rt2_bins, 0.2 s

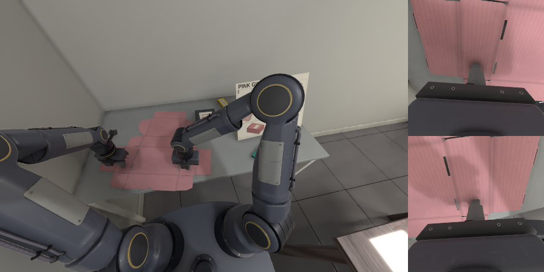R 340 11 15, 0 0 -100, -22 -97 0, 0. L 410 324 15, 0 0 -100, -22 -98 0, 0. Base. Camera 45 -13 623, 61 -11 -79, -18 -98 0

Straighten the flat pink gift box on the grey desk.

0 134 118 128 128 128 143 255 116 121 127 128 128 143 255 128 128 128
